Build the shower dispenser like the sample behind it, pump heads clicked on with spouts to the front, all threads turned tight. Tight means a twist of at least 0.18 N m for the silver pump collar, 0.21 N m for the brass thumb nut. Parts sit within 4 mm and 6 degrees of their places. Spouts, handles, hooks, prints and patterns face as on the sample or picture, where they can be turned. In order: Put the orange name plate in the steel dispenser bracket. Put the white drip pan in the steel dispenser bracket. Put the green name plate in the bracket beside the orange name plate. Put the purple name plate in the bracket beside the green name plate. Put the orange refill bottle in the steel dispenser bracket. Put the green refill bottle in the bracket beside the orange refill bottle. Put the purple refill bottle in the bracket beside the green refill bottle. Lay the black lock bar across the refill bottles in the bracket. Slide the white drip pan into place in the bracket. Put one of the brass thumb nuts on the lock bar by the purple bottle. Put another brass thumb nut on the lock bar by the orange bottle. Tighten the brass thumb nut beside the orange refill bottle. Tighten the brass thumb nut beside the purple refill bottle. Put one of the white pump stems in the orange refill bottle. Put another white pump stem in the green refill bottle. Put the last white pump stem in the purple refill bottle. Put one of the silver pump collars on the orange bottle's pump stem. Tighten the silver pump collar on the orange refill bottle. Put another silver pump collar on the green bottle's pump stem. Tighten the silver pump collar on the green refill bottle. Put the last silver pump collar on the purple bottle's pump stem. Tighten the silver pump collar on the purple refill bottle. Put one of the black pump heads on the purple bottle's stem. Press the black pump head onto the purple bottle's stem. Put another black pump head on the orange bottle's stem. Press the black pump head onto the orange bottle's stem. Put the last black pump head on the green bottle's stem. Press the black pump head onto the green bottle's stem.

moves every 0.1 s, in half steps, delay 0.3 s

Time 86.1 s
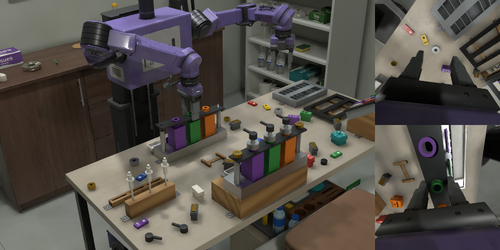C527 R493693639500600500440500580043e422604610 L590679718500600500596500472058e562641796

R496498497
R499498496
R501500496
R502500498
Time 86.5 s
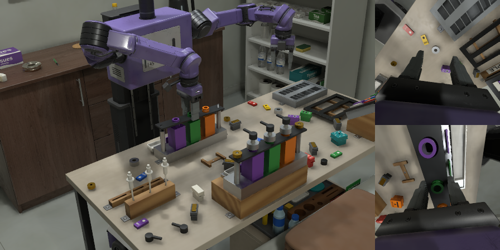C527 R493693639500600500440500580043e422604610 L590679718500600500596500472058e562641796

R500500500
R498500502
hold
hold
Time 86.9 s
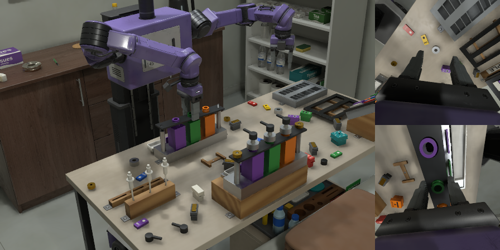C527 R493693639500600501440500580043e422604610 L590679718500600500596500472058e562641796

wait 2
R498502500
R498504500
R498508500
R498510500
R498512500
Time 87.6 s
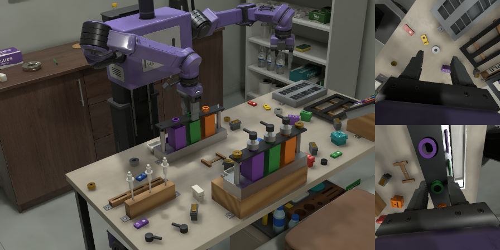C527 R493693639500600501440500580043e422604610 L590679718500600500596500472058e562641796

R498512500
hold
hold
hold
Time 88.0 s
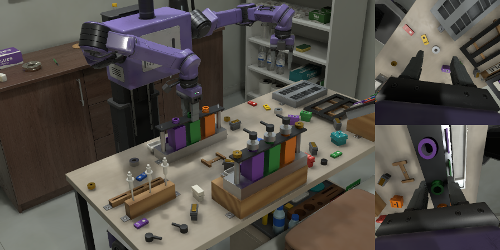C527 R493694639502600501440500580043e422604609 L590679718500600500596500472058e562641796

R500500500500500500500
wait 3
R500500500500500500513
hold
hold
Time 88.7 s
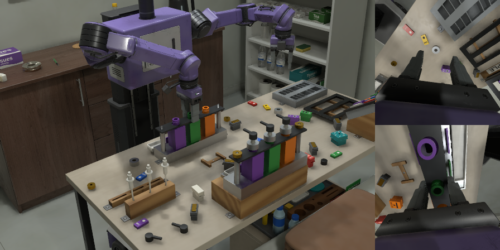C527 R493695639502600501440500580043e422605609 L590679718500600500596500472058e562641796

hold
R500498500
R498482500497500504500
R498462502
R493444505
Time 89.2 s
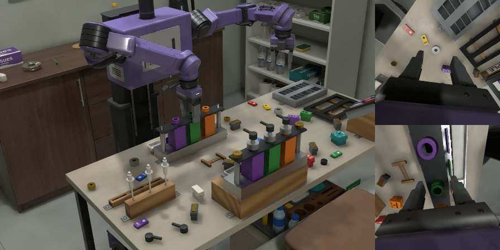C527 R493695639502600501440500580056e422605609 L590679718500600500596500472058e562641796

R486436510
R461448524496500501500e459472511
R432468539494500501500
R409492553492500501500
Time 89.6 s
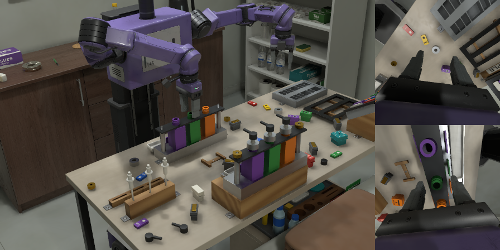C527 R493688640500600500440500580056e421602611 L590679718500600500596500472058e562641796

R402508558490500500500
R420542549e481492505
R445576533e518512493
R473606517500500502500e551532479
